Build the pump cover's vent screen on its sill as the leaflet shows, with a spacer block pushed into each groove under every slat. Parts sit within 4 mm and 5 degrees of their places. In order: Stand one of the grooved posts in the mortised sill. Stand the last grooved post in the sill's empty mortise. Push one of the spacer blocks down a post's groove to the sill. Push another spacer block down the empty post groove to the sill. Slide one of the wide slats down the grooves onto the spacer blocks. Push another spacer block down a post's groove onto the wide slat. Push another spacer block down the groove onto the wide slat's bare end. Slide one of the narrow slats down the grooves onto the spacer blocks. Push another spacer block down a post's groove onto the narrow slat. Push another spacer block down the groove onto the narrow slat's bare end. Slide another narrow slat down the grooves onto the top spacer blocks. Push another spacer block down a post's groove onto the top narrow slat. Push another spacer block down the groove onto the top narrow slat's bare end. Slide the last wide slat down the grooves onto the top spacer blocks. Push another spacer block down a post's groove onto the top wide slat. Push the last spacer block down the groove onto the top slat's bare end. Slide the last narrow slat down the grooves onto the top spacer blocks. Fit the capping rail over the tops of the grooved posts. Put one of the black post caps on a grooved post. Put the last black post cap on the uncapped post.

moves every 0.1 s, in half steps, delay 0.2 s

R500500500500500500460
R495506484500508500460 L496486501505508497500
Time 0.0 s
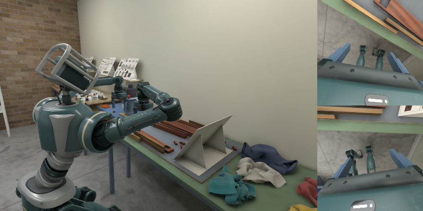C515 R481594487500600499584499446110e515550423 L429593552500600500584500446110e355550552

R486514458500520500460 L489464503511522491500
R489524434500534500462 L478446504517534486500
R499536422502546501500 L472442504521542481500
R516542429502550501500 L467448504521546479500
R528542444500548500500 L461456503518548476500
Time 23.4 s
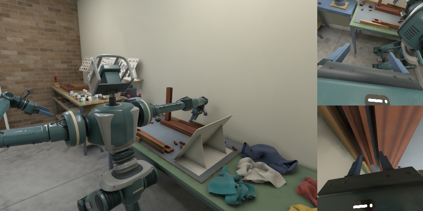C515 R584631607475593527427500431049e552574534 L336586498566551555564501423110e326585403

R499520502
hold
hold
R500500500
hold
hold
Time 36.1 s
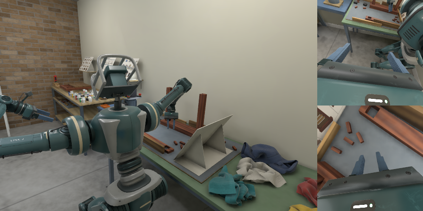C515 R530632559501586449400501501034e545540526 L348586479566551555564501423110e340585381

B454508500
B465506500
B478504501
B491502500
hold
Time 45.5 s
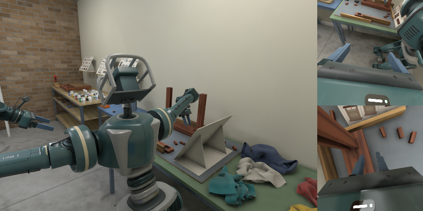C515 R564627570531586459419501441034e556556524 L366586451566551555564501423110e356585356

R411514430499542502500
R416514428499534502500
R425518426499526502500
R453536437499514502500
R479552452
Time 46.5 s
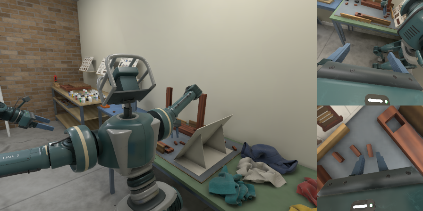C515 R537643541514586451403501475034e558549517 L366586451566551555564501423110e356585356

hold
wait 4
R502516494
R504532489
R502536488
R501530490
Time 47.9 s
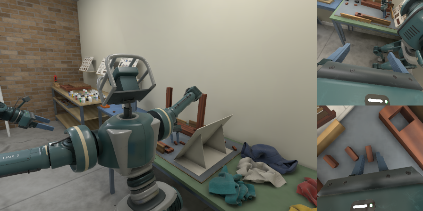C515 R538651538514586451403501475034e559552519 L366586451566551555564501423110e356585356

hold
hold
hold
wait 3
R499476504500502500500
R498454512500508500500
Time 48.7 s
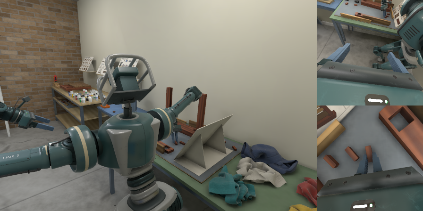C515 R538650538514586451403501475015e559552519 L366586451566551555564501423110e356585356

R497456537500526500500
R494470559500544500500
R494482567498554499500
R492484567500556500500
R489486562500556500500
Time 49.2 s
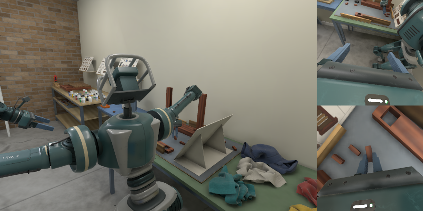C515 R537642546504586450400501494015e559550518 L366586451566551555564501423110e356585356

R489486562500556500500
R489488562500556500500
R488488559500556500500
R488488557500556500500
R488488559502556501500
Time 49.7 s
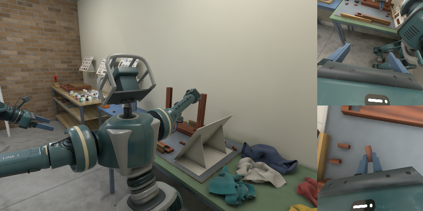C515 R534638563479587455411502545015e559556522 L366586451566551555564501423110e356585356

R490490560500556500500
R494490559500556500500
R496490560501556498500
R499490558501556498500
R502490559500556500500
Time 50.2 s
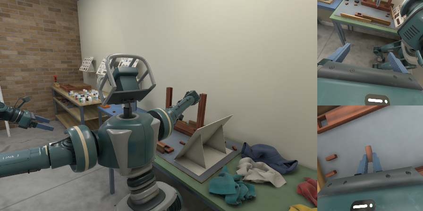C515 R532635579459587472446502584015e558560525 L366586451566551555564501423110e356585356

R506490561502556501500
R511490560502556501500
R516490562500556500500
R521490561500556500500
R523488562500556500500
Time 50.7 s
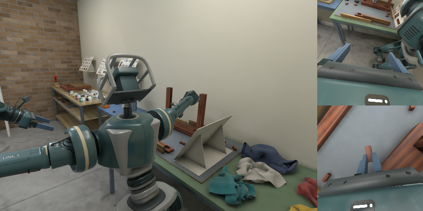C515 R532632595451587497496501600015e557560525 L366586451566551555564501423110e356585356

R523480562503556499500
R520476563503556499500
R516468562500554500500
R514466557500550500500
R511468545500540500500
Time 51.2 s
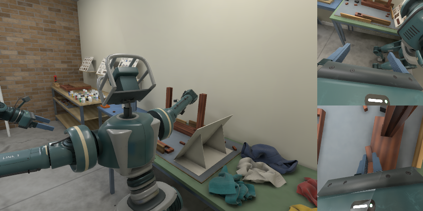C515 R538628612457587523547500588015e554558528 L366586451566551555564501423110e356585356

R507474531502528501500
R503486518
R500494506500504500500
R500500500
hold
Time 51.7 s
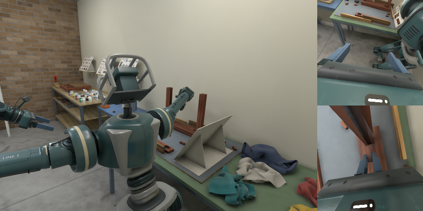C515 R540621622467587536572499569015e549555530 L366586451566551555564501423110e356585356

hold
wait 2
R495520503500508500500
R490542505500518500500
R487554508500524500500
R487552508500524500500
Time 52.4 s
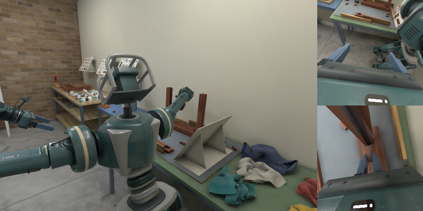C515 R540622623468587537574499567015e549555531 L366586451566551555564501423110e356585356

R487548508500524500500
R487544508500520500500
R486532510500512500500
R488520513
R489510507
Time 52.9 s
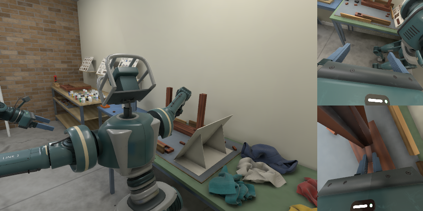C515 R536636625476587543587499550015e545556534 L366586451566551555564501423110e356585356

R492504500
R494502498500496500500
R496502501500490500500
R496502505500478500500
R497504510500468500500
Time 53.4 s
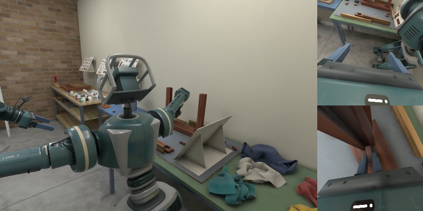C515 R534639626477587543587499549015e543558536 L366586451566551555564501423110e356585356

R496506513500468500500
R498506514500476500500
R499502510500486500500
hold
R500500500
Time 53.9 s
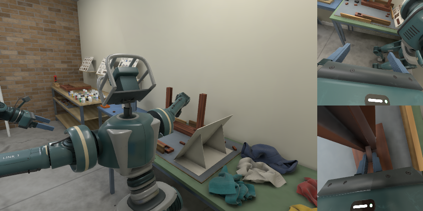C515 R533640629467587536573500568015e544567539 L366586451566551555564501423110e356585356

hold
hold
R500504500
R500508500500500500515
hold
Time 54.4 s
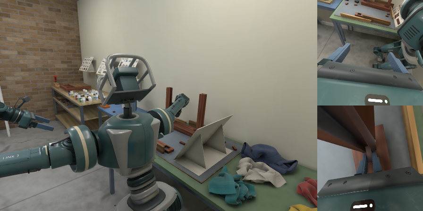C515 R533640630466587535572500569015e544568539 L366586451566551555564501423110e356585356

hold
hold
R501496498
R509478492
R514458481500498500500
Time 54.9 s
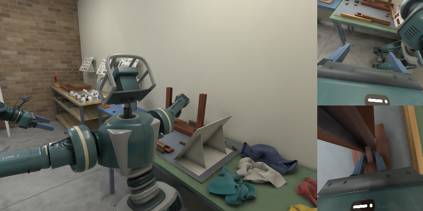C515 R533641630466587535572500569030e544569539 L366586451566551555564501423110e356585356

R512440462500490500500
R507432444497480501500
R501430429496468501500
R495432421494460500515
R493434416494456500500
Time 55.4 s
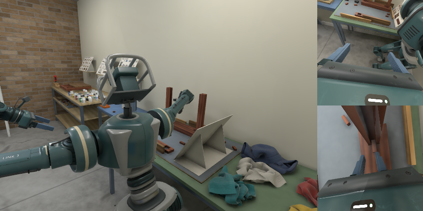C515 R536627620463587531565500576030e550560532 L366586451566551555564501423110e356585356

R493436416494454500500
R496436413494450500500
R498436413494448500500
R498438413492448498500
R500442412492446498500
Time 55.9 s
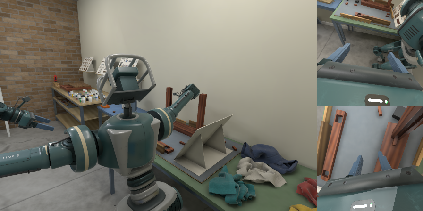C515 R535609597454588509528505596045e555548520 L366586451566551555564501423110e356585356

R504446413492446498500
R506450414492446498500
R508454413495446496500
R512460414495448496500
R517470417495450496500
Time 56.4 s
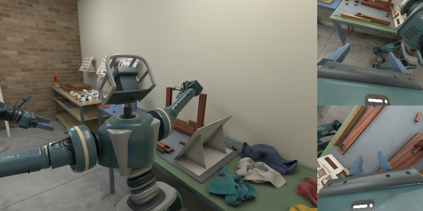C515 R536595574458589482481511598045e557541510 L366586451566551555564501423110e356585356

R519478426495454496500
R518486441495464496500
R512492460497476497500
R507498479499486497500e497490491
hold
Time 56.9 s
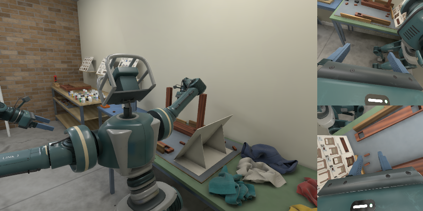C515 R541588555471589464446516583045e559537500 L366586451566551555564501423110e356585356

R500500500
hold
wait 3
R499500502
hold
hold
